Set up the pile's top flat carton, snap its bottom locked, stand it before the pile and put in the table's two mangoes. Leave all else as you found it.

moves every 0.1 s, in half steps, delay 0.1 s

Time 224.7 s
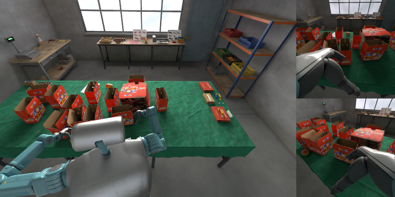C542 R471730428446579470474518595096t515488623i521604625m504606625e528734368 L348730388560578515541486410096t515512623i521394624m504394625e321681286

B528568471
B528568471
B528567471
B527567472
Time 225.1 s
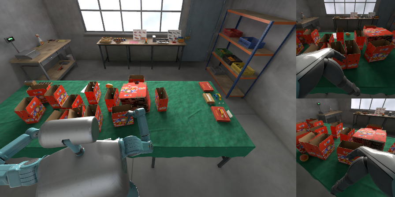C542 R449730427443579475483518597096t515488623i521604625m504606625e500734362 L323730399561578510532486406096t515512623i521394624m504394625e287681299

B527566472
B527565472
B526564472
B525563473
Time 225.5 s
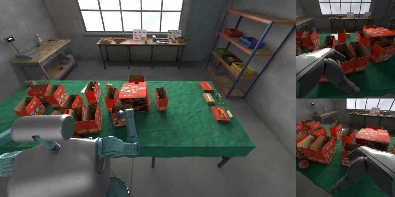C542 R427730429441579480491518598096t515488623i521604625m504606625e473734360 L300730412562578504524486404096t515512623i521394624m504394625e255681316

B525561474
B524559475
B523557476
B522554477
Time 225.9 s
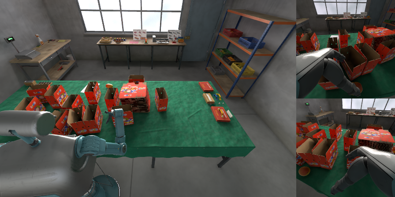C542 R408730431440579485499518598096t515488623i521604625m504606625e447734359 L279730425562578499516486402096t515512623i521394624m504394625e226681333

B521551478
B520548479
B518546481
B517543482
